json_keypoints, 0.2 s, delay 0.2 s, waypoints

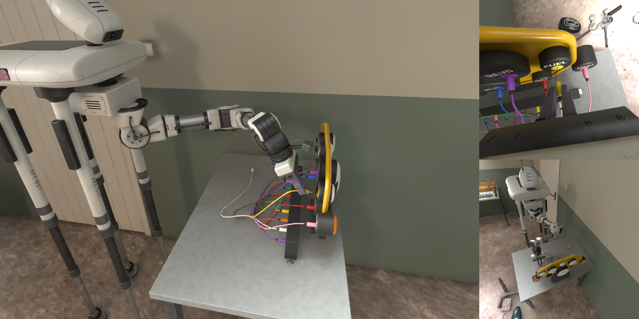R 856 -134 1001, 50 0 -87, -1 -100 0, 11. Base. Camera 843 -855 1517, -20 84 -50, 98 22 -3
{"arm": {"points": [796.9, -133.1, 1104.8, 856.6, -118.3, 1000.6, 856.3, -149.2, 1000.6]}, "base": [0.0, 0.0, 0.000]}

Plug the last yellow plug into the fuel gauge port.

{"arm": {"points": [803.7, -137.7, 1105.8, 863.2, -128.2, 1001.6, 863.1, -148.2, 1001.6]}, "base": [-0.4, 0.0, 0.000]}
